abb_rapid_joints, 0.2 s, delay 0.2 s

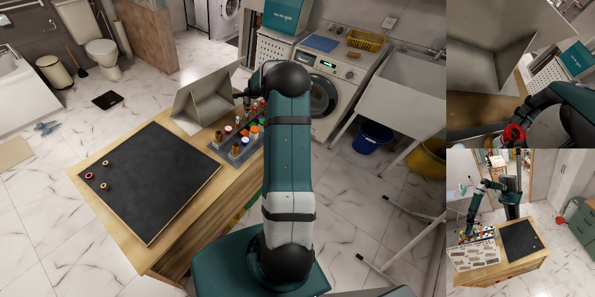R joints 19 45 84 14 0, 708 -203 128, 0 0 -100, 95 -32 0, 23, tips 15 25 125, 24 62 126, 6 64 125. Torso joints 713. Base. Head -18 52. Camera 12 149 778, 59 -19 -79, -31 -95 0
MoveAbsJ [18.7,44.8,84.3,13.9,0.0], vmax, fine, tool0;
g_MoveTo 22.8;
Set_thumb [14.9,25.5,124.7];
Set_index [24.3,62.3,125.6];
Set_middle [6.0,64.3,125.2];
Set_torso [712.7];
Set_base [0.0,0.0,0.0];
Set_head [-18.2,51.8];

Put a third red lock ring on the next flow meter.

MoveAbsJ [18.6,45.7,84.4,12.7,0.1], vmax, fine, tool0;
g_MoveTo 7.9;
Set_thumb [16.8,42.9,120.4];
Set_index [22.5,52.5,122.6];
Set_middle [5.5,57.1,122.5];
Set_base [0.1,0.0,0.0];
